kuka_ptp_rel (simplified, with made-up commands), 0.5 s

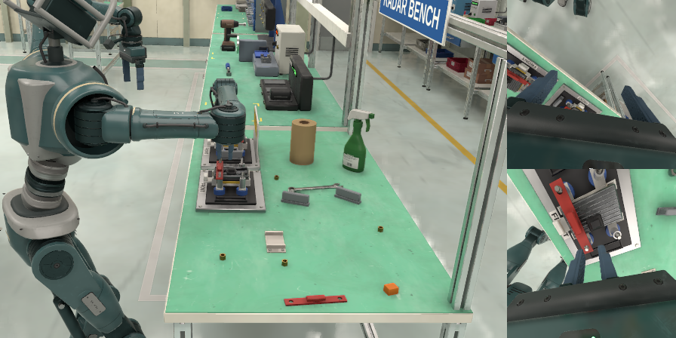R joints 88 27 -87 93 -93 92 14, 480 -90 996, 1 0 -100, 78 -63 1, 23. L joints -15 127 37 123 -51 84 -132, 328 256 1162, 0 0 -100, 0 100 0, 110. Torso joints 430. Base. Camera -307 -1458 1619, 50 77 -39, 84 -54 3

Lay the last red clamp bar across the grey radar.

R: PTP_REL {A1 -2.53, A2 19.62, A3 0.49, A4 9.58, A5 -1.25, A6 -1.46, A7 5.36}
